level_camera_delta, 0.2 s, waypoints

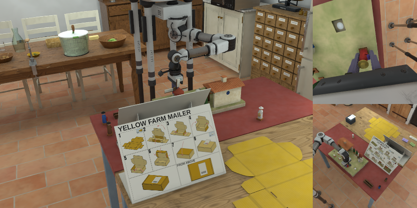R 70 790 1663, -1 100 0, -38 0 92, 28. Base. Camera 847, -2 46 89, 100 5 0

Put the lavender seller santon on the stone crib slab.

R500502500500500500512 B500500500
